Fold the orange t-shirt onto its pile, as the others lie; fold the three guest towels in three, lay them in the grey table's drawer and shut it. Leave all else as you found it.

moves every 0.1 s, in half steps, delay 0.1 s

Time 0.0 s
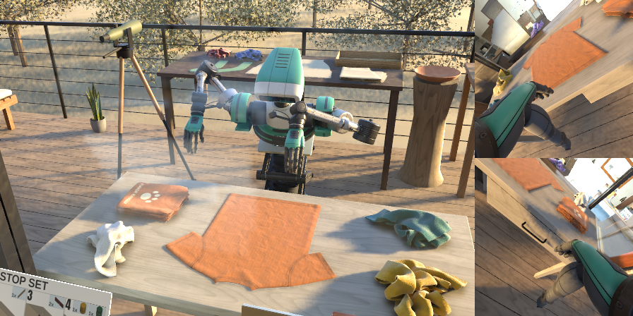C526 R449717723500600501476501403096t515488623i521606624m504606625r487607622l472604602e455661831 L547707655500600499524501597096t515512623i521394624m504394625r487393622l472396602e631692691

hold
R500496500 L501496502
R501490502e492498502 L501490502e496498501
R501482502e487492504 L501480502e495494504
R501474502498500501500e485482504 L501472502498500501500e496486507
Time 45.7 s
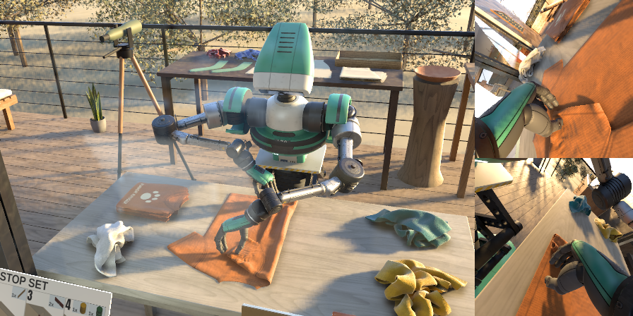C526 R519725623500600500595500469026t515526625i521567625m504568626r488568622l472570609e422673670 L486725543483597480594510467026t515474624i521433625m504432625r487432622l472430609e585687588

R486492502 L485496507
R485490501 L490490508
R485488501 L492488509
R485486499 L494486508
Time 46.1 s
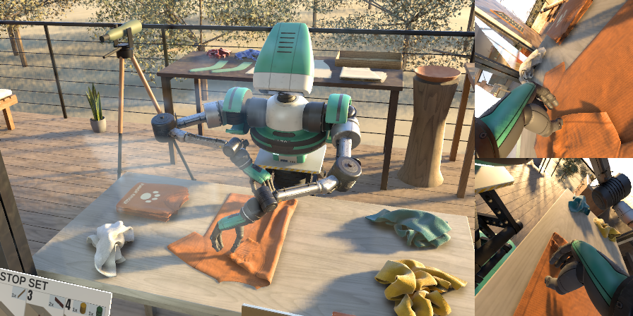C526 R515723623500600500595500469026t515526625i521567625m504568626r488568622l472570609e421672673 L484724544483596480594510467026t515474624i521433625m504432625r487432622l472430609e584685587

R485486499 L495484510
R484486497 L497484509
R485486499 L498486507
R487488498 L498486507
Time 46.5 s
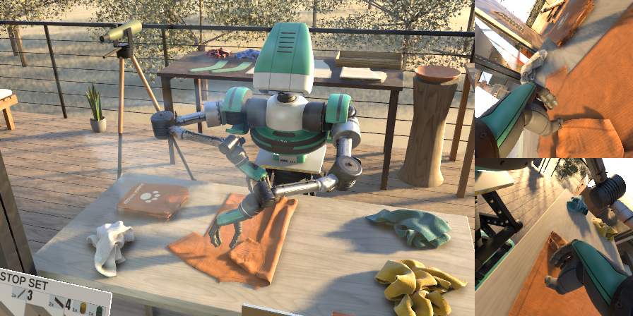C526 R512720622500600500595500469026t515526625i521567625m504568626r488568622l472570609e420670676 L483721546483596480594510467026t515474624i521433625m504432625r487432622l472430609e584684587

R489490497 L500486506
R491490497 L500488506
R493492498 L501490504
R494494500 L501492504
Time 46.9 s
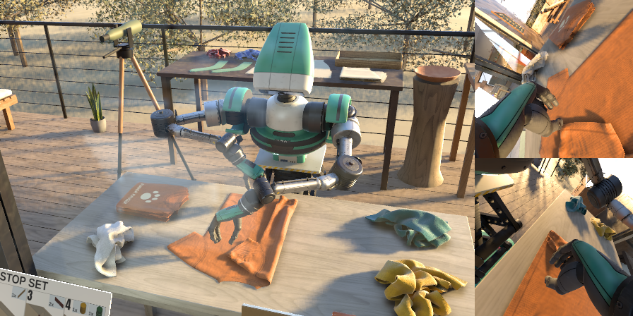C526 R510719622500600500595500469026t515526625i521567625m504568626r488568622l472570609e420670678 L483719547483596480594510467026t515474624i521433625m504432625r487432622l472430609e585684587

L501496502
hold
hold
R490496503499500503500t500494500i500505500m500505500r500506500l500506500 L504498501t500505500i500495500m500495500r500495500l500495500
R479492507i500506500 L511494503502500499500
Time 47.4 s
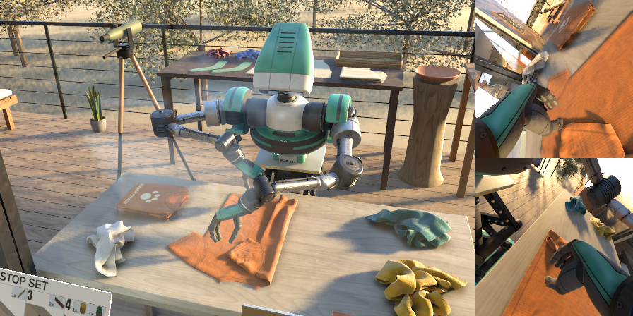C526 R509718622500600500595500469026t515526625i521568625m504568626r488568622l472570609e420669678 L483718548483596480594510467026t515474624i521433625m504432625r487432622l472430609e585684587

R468488511498500501500 L518492505501500497500
R458484512 L523490507501500496500
R444480510498500501500 L528486510503500495500
R435478507496500501500 L533484512504498494500
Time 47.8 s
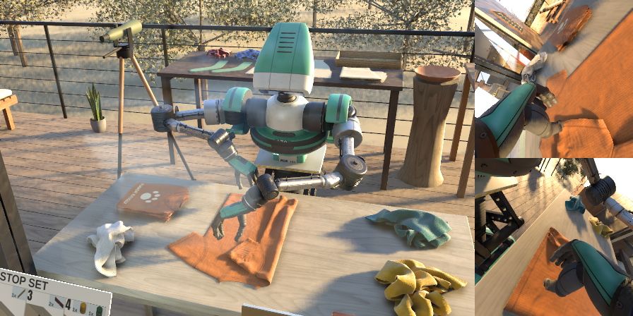C526 R501715624499600498595500469037t515521624i521573625m504573626r488574622l472575609e419668687 L487717549485597481594508467036t515479624i521428625m504428625r487427622l472426609e588683586

R425476503494500502500 L538484519504498492500
R420474499495500504500 L540486525504500492500
R422478494497500503500 L538486532504500492500e537488496
R428484486496500501500 L533490536504498492500
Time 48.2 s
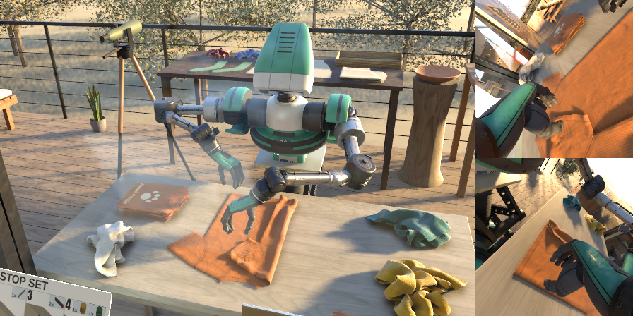C526 R483710624498600494595500469037t515521624i521573625m504573626r488574622l472575609e420664703 L496713554490598484595504468036t515479624i521428625m504428625r487427622l472425609e597682585

R436488477494500502500 L526492540504498492500
R443494472493500504500 L521496546506500492500
R445498461493500504500 L518498555506500494500
R445498448491500505500 L516500562507500496500
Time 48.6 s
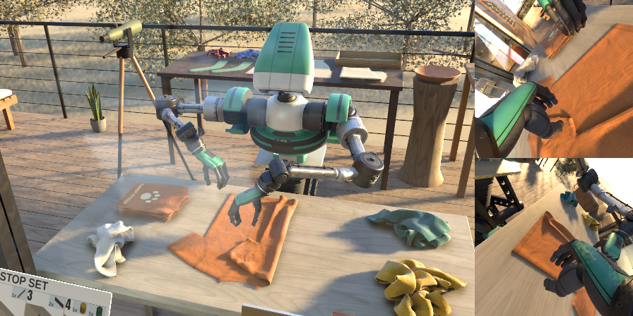C526 R470708617496599489595500469037t515521624i521573625m504573626r488574622l472575609e420663705 L501712564495599486595500469036t515479624i521428625m504428625r487427622l472425609e603681586

R445498436489500504500 L514500567510500497500
R447500427489500504500 L513498572510500497500
R451500419489500504500e495502445 L513498573508500498500
R456498418489500506500 L512498576508500498500
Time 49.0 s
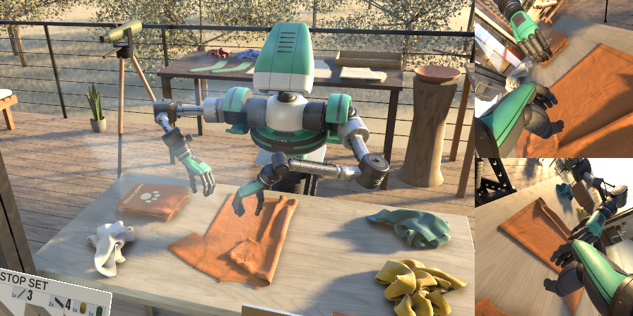C526 R460708604495598483595500469037t515521624i521573625m504573626r488574622l472575609e419665698 L504712578497600491595500469036t515479624i521428625m504428625r487427622l472425609e607683586

R463498418489500504500 L508500577508500498500e513500500
R469504419488500502500 L504502577506500498500e504498499
R473508416488500502500 L493504582505500496500
R472512414490500501500 L484506587
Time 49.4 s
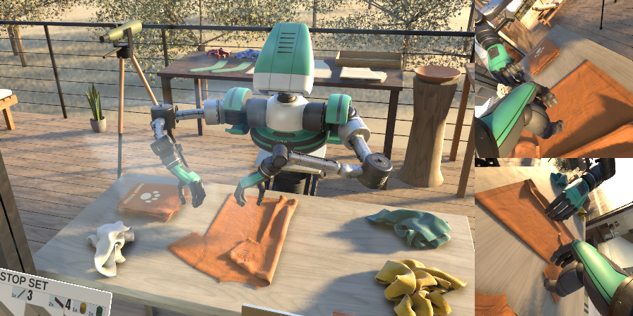C526 R451709583493596474595499470037t515521624i521573625m504573626r488574622l472576609e419666682 L505712596499600496595499470036t515479624i521428625m504428625r487427622l472425609e609683587

R472520414490500501500 L477514592503502497500
R475522416489500499500e516510434 L471518592
R478526425489498499500e517508444 L469518584504500499500
R482526439490498501500 L471518573504500499500
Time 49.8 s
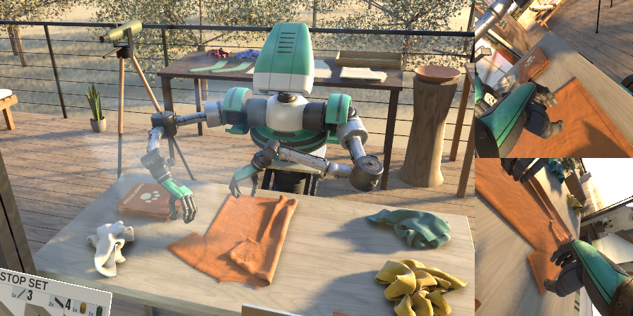C526 R446713567494595468595496470037t515521624i521573625m504573626r488574622l472576609e421669671 L500716614501600497595498469036t515479624i521428625m504428625r487427622l472425609e603685586

R487528454490500501500 L476520561
R491524465492500501500 L478518549501500497500
R494524475 L481518538
R496524482 L484522528
